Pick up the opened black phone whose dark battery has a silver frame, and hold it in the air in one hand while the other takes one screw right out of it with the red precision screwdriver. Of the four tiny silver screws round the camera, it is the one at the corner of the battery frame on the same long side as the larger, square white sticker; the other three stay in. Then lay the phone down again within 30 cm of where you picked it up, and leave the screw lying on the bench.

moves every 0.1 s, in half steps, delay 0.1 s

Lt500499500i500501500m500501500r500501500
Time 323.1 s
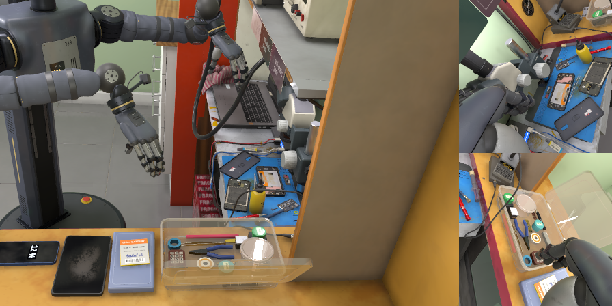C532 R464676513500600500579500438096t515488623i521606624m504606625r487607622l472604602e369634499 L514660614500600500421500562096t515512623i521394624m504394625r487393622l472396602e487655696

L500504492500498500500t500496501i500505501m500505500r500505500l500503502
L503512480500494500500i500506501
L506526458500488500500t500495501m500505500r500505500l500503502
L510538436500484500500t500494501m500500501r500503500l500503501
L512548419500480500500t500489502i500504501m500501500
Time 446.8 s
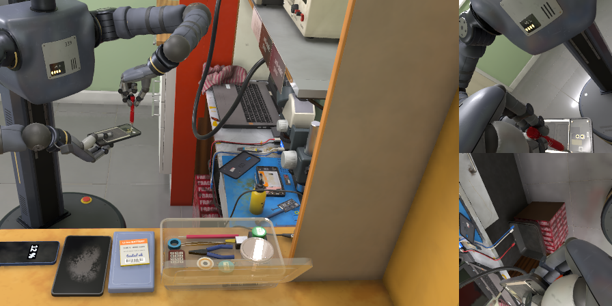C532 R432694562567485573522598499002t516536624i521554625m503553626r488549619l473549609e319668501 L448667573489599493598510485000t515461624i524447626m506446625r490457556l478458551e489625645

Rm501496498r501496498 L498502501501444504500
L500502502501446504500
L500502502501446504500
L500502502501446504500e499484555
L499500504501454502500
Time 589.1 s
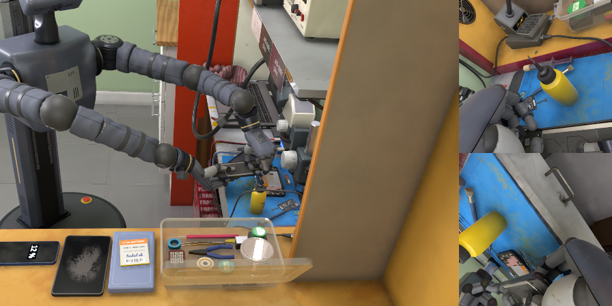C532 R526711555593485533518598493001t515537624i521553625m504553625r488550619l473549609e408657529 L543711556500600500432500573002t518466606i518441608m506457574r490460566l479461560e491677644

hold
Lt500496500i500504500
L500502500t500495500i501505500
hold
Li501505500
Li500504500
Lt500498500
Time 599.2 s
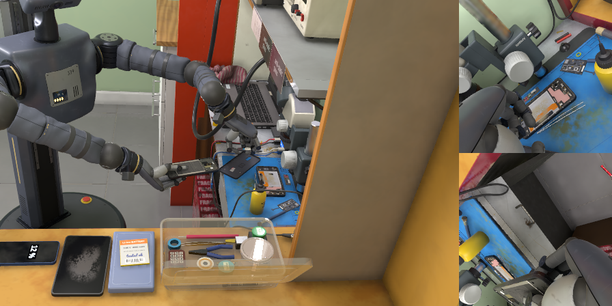C532 R487705544591485538519598494001t515536624i521553625m504553625r488551620l473549609e376645506 L531703570501600500400501503010t518470606i518436608m506456574r490459566l479461559e492675649

R400474473500490500500 L431512538501526502500
R400474473500490498500 L425516537500526500500
R401474475500490498500 L423520536500524500500e500514558
R404472478498490500500 L423522534501522502500e499508547
R407470485498488500500 L433534529501516502500
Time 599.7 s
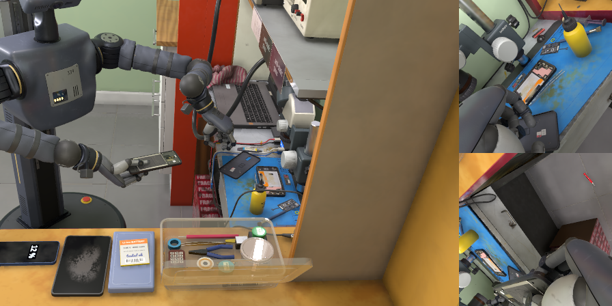C532 R460699537588484546520598496001t515536624i521553625m504553625r488551620l473549609e345646497 L512707580501600500404501527010t518471606i518436608m506456574r490459566l479461559e493680665

R407468491500486500500 L446548519502508500500
R410466496500484500500e385542515 L459566506504496501500
R414466499500484500500e390560520 L468582496506486500500
R422470497500486500500e405568524 L476594488506480500500
R435474498500488500500e421558526 L483600484506476500500
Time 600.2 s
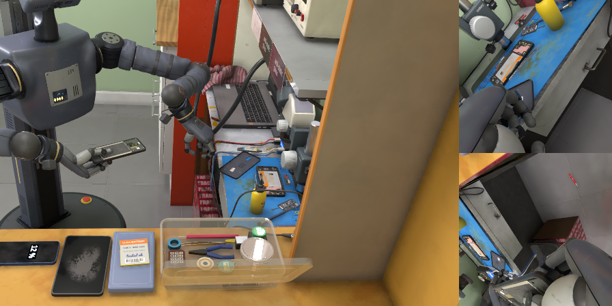C532 R435690536581484556520598498001t515536624i521553625m504553625r488551620l473549609e313654500 L498722584501600503404500529010t518471606i518436608m506456574r490459566l479461559e491686669

R455480499500492500500e448538520 L487602484506474500500
R473486501500494500500 L487602484506474500500
R492492506 L490596483507472498500
R509492515500500500500 L492594482506470500500
R527486525500504500500 L497588479506468500500e471542443
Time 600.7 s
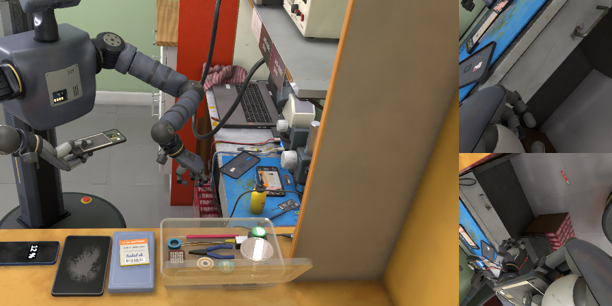C532 R424685536577485562520598499001t515536624i521553625m504553625r488551620l473549609e301663505 L494749580500600509400499505010t518471606i518436608m506456574r490459566l479461559e487700656

R538482536500504500500 L501584478508468500500e468536438
R548478547500506500500e557462479 L504580476510468500500e465534436
R554474555500508500500 L503580478510468502500e461532435
R555472559502508500500e578438484 L503570480508470502500
R555472559500506500500e584432492 L502558484506474500500
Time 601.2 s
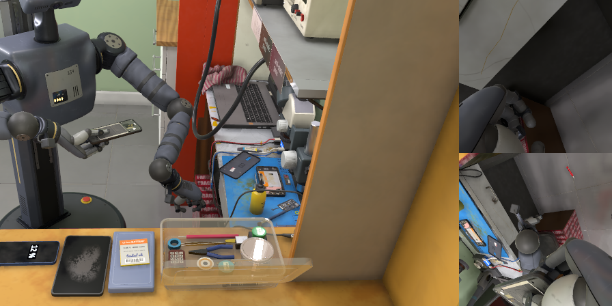C532 R435680546580485558520598498001t515536624i521553625m504553625r488551620l473549609e315653500 L494772574495598517403499475010t518471606i518436608m506456574r490459566l479461559e477711639

R554476557500508500500e586432501 L501540488504482499500
R551478552500508500500e581448504 L502526492502490500500
R552482556502508500500e586476501 L500512498500494500500
R555486559502510500500e597502498 L500504500
R559490560502510499500e602516497
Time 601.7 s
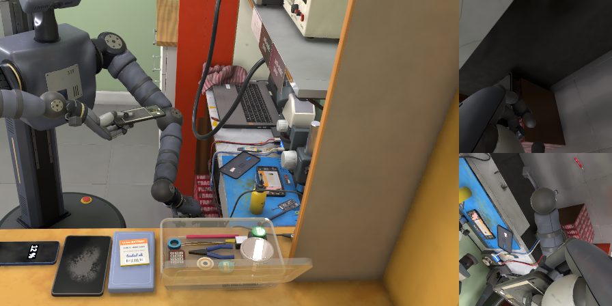C532 R450674562584485553520598496001t515536624i521553625m504553625r488551620l473549609e338639500 L494782571492598519408500460010t518471606i518436608m506456574r490459566l479461559e470714630

R559494560500512498500e610520507
R552496556500512498500e600516513
R544496548502510500500
R532498537502506500500
R521500524500504500500
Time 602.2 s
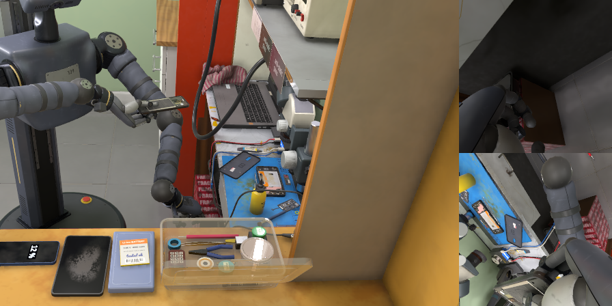C532 R465673577588485544519598495001t515536624i521553625m504553625r488551620l473549609e365642502 L495783571492598519408500460010t518471606i518436608m506456574r490459566l479461559e470714630

R511500513
hold
hold
hold
hold
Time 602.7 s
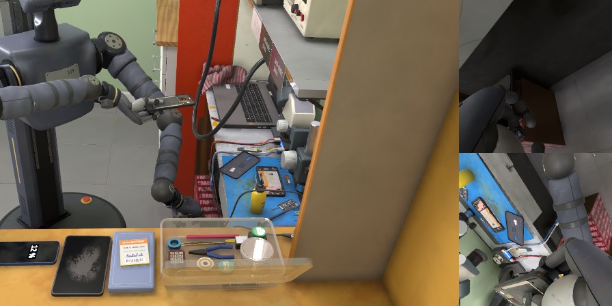C532 R468673580589485543519598495001t515536624i521553625m504553625r488551620l473549609e371643504 L494783571492598519408500460010t518471606i518436608m506456574r490459566l479461559e470714630

Re497488503
Re494460515
Re494436525
Re492428531
Rt503530486r501496498e495432536
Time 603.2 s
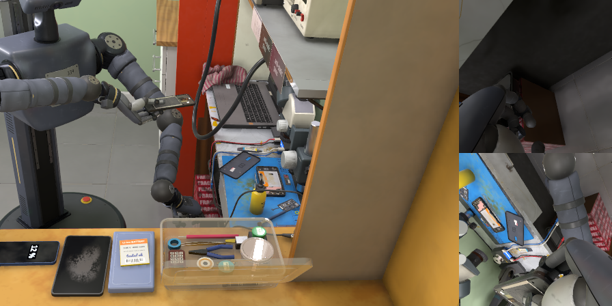C532 R468673580589485543519598495001t515536624i521553625m504553625r488551620l473549609e370635506 L494783571492598519408500460010t518471606i518436608m506456574r490459566l479461559e470714630

Re495438538
Re497442538
Re499448539
Re499454537
R500500500r500497499e500470527
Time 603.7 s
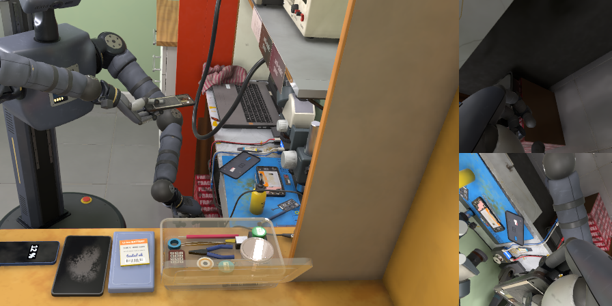C532 R468673580589485543519598495001t515537624i521553625m504553625r489551620l473549609e369619516 L494783571492598519408500460010t518471606i518436608m506456574r490459566l479461559e470714630

Re499486512
hold
hold
hold
hold
R500502500 L500502500
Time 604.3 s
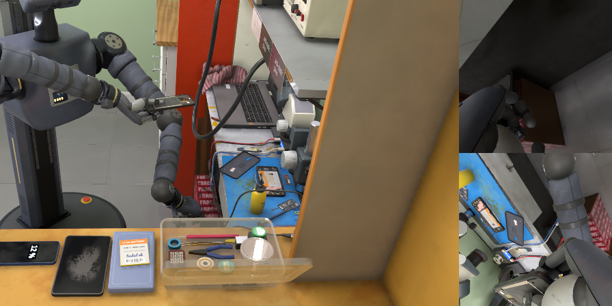C532 R468673580589485543519598495001t515537624i521553625m504553626r489551620l473549609e369615520 L494783571492598519408500460010t518471606i518436608m506456574r490459566l479461559e470714630

R500510500e500510500 L500510500e500510500
R500518500r501496498e498518501 L500518500e500520500
R500524500e498526501 L500524500e502528500
R500528500e498532500 L500528500e502532500
R498534500e498538500 L500536500e500538500
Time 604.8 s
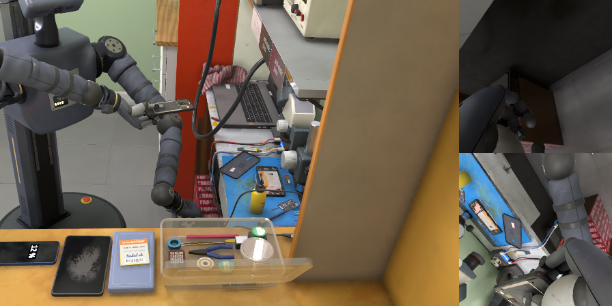C532 R468678580589485543519598495001t515537624i521553625m504553626r489551620l473549609e369619520 L494787571492598519408500460010t518471606i518436608m506456574r490459566l479461559e470718630

R498542500r500497499e502544499 L500544500e498542500
R500550500e505550495 L498550500e496544499
R500552500e508552494 L500552500e496544499
R500544500e503546497 L500546500e498542500
R500538502e500540500 L500538500e500540500
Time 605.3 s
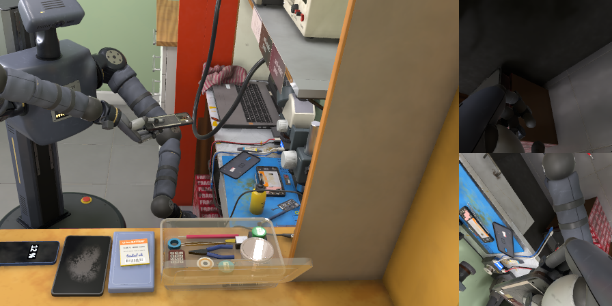C532 R468690580589485543519598495001t515537624i521553625m504553626r489551620l473549609e370631519 L495800572492598519408500460010t518471606i518436608m506456574r490459566l479461559e470729630

R500536502e500538502 L498536500e502540500
R500538500e500540502 L500540500e502540500
R500540500e500542500 L500542500e500542500
R500542500e500544498 L500542500e500542500
R498540500e500542500 L500540500e500542500
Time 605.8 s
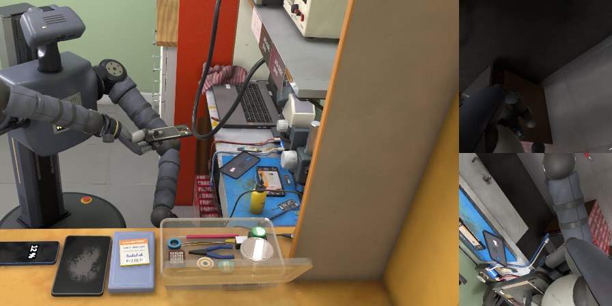C532 R468701580589485543519598495001t515537624i521553625m504553626r489551620l473549609e370642519 L494811571492598519408500460010t518471606i518436608m506456574r490459566l479461559e470740630

R498542500e500542500 L500540500e500542500
R500540500e500540500 L500540500e500542500
R500538500e500540502 L500540500e502540500
R500540500e500542500 L500542500e500542500
R500540502e502542500 L500540500e500542502
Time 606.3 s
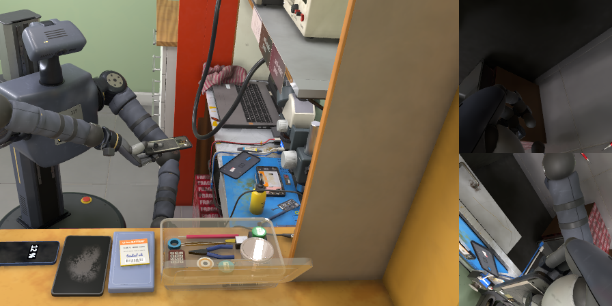C532 R468712580589485543519598495001t515537624i521553625m504553626r489551620l473549609e370653519 L495822571492598519408500460010t518471606i518436608m506456574r490459566l479461559e470751630

R500540500e500540500 L500540500e500540500
R500538500e500540502 L500538500e502540500
R500540500e500542500 L500542500e500542500
R500540500e500542500 L500540500e500542500
R500538500e500540500 L500540500e501540502
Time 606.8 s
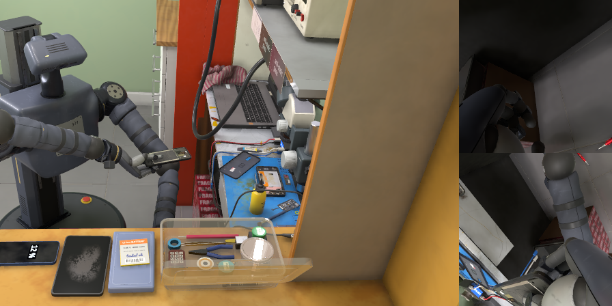C532 R468724580589485543519598495001t515537624i521553625m504553626r489551620l473549609e370665519 L495834571492598519408500460010t518471606i518436608m506456574r490459566l479461559e470763630

R500540500e500542500 L500540500e500540500
R500540500t504530486i498479490r500496498e500542500 L500540500e500542500
R500542500e500542500 L498542500e500542500
R498542501e500542500 L498542501e500542500
R498538501e500540500 L500538500e501540502
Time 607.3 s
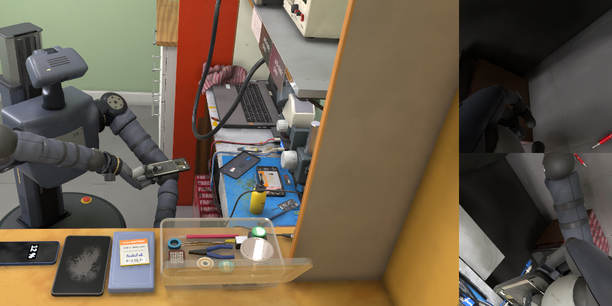C532 R468735580589485543519598495001t516537624i521553625m504553626r489550620l473549609e370676519 L494845571492598519408500460010t518471606i518436608m506456574r490459566l479461559e470774630

R500538500e500540500 L500538500e502540500
R500540500e500542500 L500542500e500542500
R500540500e500542500 L500542500e500542500
R500540500e500542500 L500540500e500542500
R500538500e500540500 L500538500e502542500
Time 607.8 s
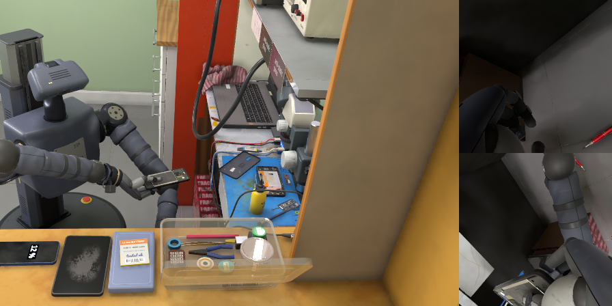C532 R468746580589485543519598495001t516537624i520553625m504553626r489550620l473549609e370687519 L494856571492598519408500460010t518471606i518436608m506456574r490459566l479461559e470785630

R500540500e500540500 L500540500e500542500
R500542500e502542500 L500542500e500542500
R500542500e502542500 L500542500e500542500
R500538500e500540502 L500540500e502540500
R500532500e495534505 L500532500e503538503
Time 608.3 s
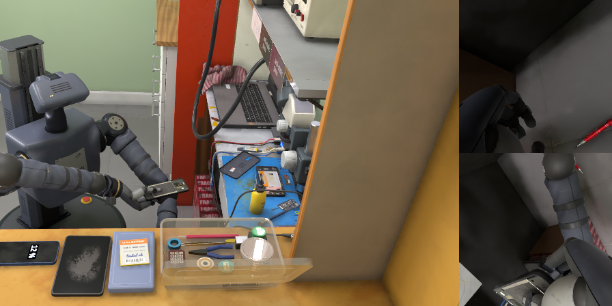C532 R468758580589485543519598495001t516537624i520553625m504553626r489550620l473549609e370698519 L494867571492598519408500460010t518471606i518436608m506456574r490459566l479461559e470796630

R500524500e494528507 L500524500e505534503
R500516500e497520503 L500518500e503524503
R500510502e500512500 L500512500e502512500
hold
hold
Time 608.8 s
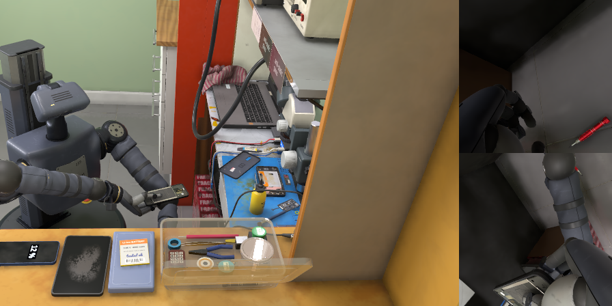C532 R468763580589485543519598495001t516537624i520553625m504553626r489550620l473549609e368705520 L494872571492598519408500460010t518471606i518436608m506456574r490459566l479461559e470804630

hold
R498506500 L500506500
R498516500e500516500 L500516500e500516500
R500530500e500530502 L500530500e500532502
R502542500e502542500 L500542502e500544502
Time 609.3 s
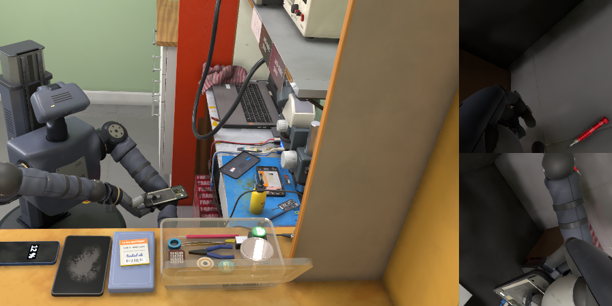C532 R468765580589485543519598495001t516537624i520553626m504553625r489550620l473549609e369706519 L494875571492598519408500460010t518471606i518436608m506456574r490459566l479461559e470805630

R500550500e506552493 L500552500e496546499
R500550500e506552493 L500552500e497544497
R500544500e503546497 L498544500e498542500
R500538500e500540500 L500538500e500540500
R500538500e500540500 L500538500e500540500
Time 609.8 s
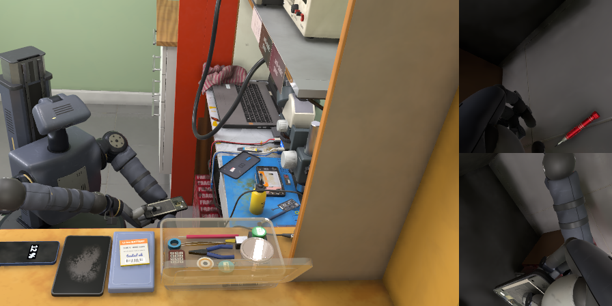C532 R468778580589485543519598495001t516537624i520553626m504553626r489550620l473549609e370719519 L494888571492598519408500460010t518471606i518436608m506456574r490459566l479461559e470817630

R500538500e498538501 L500538500e502540500
R500540500e500542500 L500540500e500542500
R500540500e500542500 L500540500e500542500
R500540500e500542500 L500542500e500540500
R500532500e495534505 L500534500e504538501
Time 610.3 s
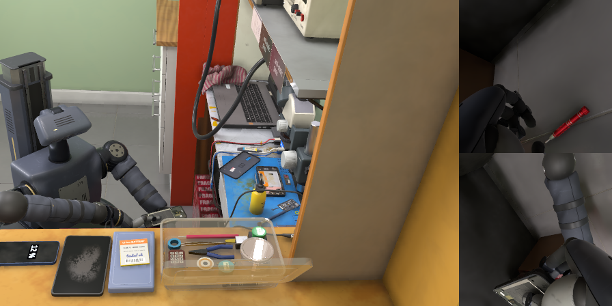C532 R468789580589485543519598495001t516537624i520553626m504553626r489550620l473549609e370730519 L494899571492598519408500460010t518471606i518436608m506456574r490459566l479461559e470828630

R500520500e492522508 L500520500e505530503
hold
Rt503529487i499479490
hold
hold
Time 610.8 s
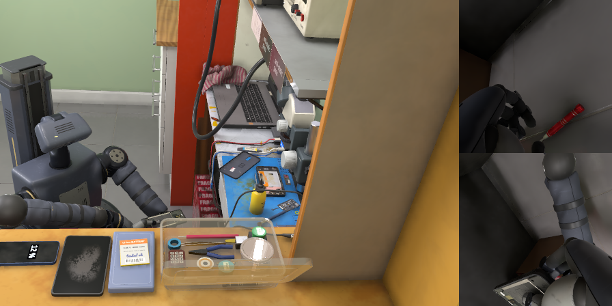C532 R468793580589485543519598495001t516537624i520553626m504553626r489550620l473549609e368735520 L494902571492598519408500460010t518471606i518436608m506456574r490459566l479461559e470834630

hold
L504506499
L508510500
L515516500
L521522499
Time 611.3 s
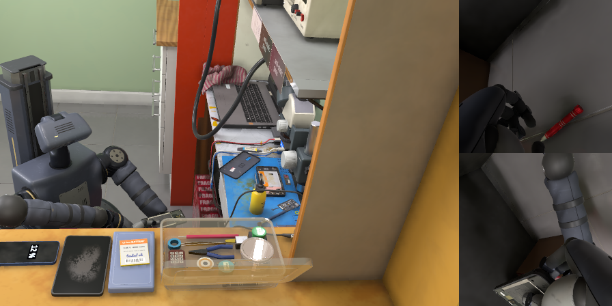C532 R468793580589485543519598495001t516537624i520553626m504553625r489550620l473549609e369735520 L496904571492598519408500460010t518471606i518436608m506456574r490459566l479461559e470834630

L525526498
L529528499
L529528499
L523524498
L517518498
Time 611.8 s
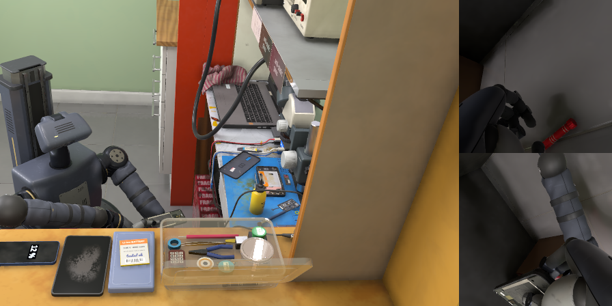C532 R468793580589485543519598495001t516537624i520553626m504553625r489550620l473549609e369735520 L503911571491598519408500460010t518471606i518436608m506456574r490459566l479461559e467835626

L511512499
L506504500
hold
hold
L500500500
hold
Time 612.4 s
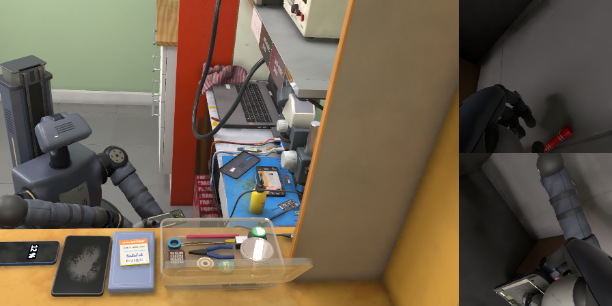C532 R468793580589485543519598495001t516537624i520553626m504553626r489550620l473549609e369735520 L505913571492598519408500460010t518471606i518436608m506456574r490459566l479461559e465835624

L499506504
L497514505
L496522509
L495530513500498500500
L495532513
L496528509
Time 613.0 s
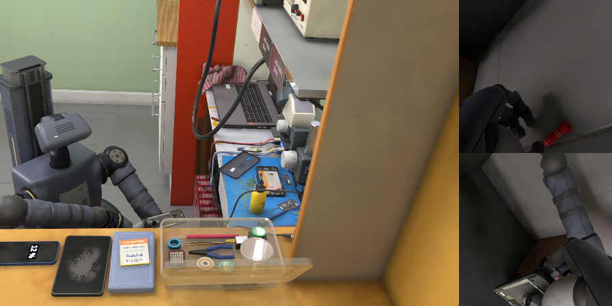C532 R468793580589485543519598495001t516537624i520553626m504553625r489550620l473549609e369735520 L504918573492598519408500460010t518471606i518436608m506456574r490459566l479461559e464837624

L497522503
L498518501
L500512500
L500506500
hold
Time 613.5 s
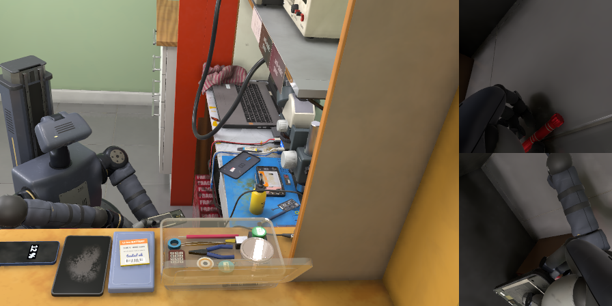C532 R468793580589485543519598495001t516537624i520553626m504553625r489550620l473549609e369735520 L504923574492598519409500459009t517471606i518436607m506456574r490459566l479461559e461838623

hold
Lt500495500i500504501
R500500500 L500502500
hold
L497502497i500505500
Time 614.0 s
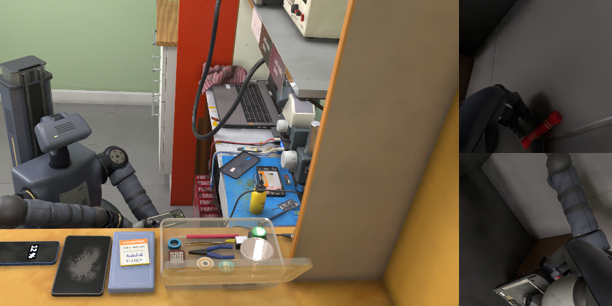C532 R468793580589485543519598495001t516537624i520553626m504553625r489550620l473549609e369735520 L504923574492598519409501459005t517467606i518438607m506456574r490459566l479461559e461839623

Lt500499500
L497500497t500501500i501505500
Lt500504500i500504500
Li500502500
L498502500t500498499i500501499
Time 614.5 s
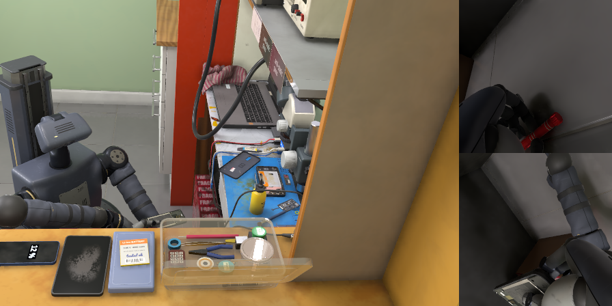C532 R468793580589485543519598495001t516537624i520553626m504553625r489550620l473549609e369735520 L504923574492598519409500460003t517468606i518443608m506456574r490459566l479461559e461838623

Lt501494498i501503498m500500497r500500498l500500498
Lt501492497i501505497r500500497l501500497
Lm500500497
Lm500500497r500500497l501499497
Lm500500497r500500497
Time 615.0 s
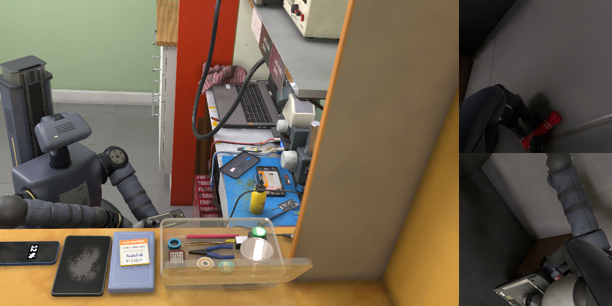C532 R468793580589485543519598495001t516537624i520553626m504553625r489550620l473549609e369735520 L503923574492598519409500460000t518465605i519443607m506456571r490459563l479461557e461838623

Li501505498m500500497l500500498
Lm500500497r500500497l500500498
Lt500495499m500500497l500500498
Rt502529487i499479489m500495497r500497499 L500498500
Li501506498m500500497r500499497l500499498
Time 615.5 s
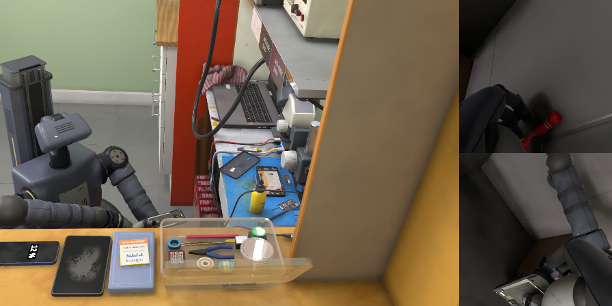C532 R468793580589485543519598495001t516537624i520553626m504553625r489550620l473549609e369735520 L503923574492598519409500460000t518464605i519443607m506456566r490459559l479460553e461838623

L500492500
L500486502t500497499i501505498m500499498
L498478500t500499499i500503498r499499500
L496472501m500500501r499499501l500500501
Rm500495498r501495498 L494466500t500498499m500500502r500499502
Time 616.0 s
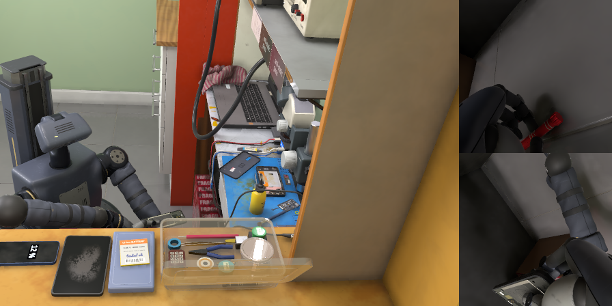C532 R468793580589485543519598495001t515537624i521553625m504553625r488551620l473549609e369735520 L503919574492598519409500460001t518465606i519444608m506455563r490458557l478459552e463838625

L492466500m500500503r500500502l500500502
L492470498
L494480499
L496488499
hold
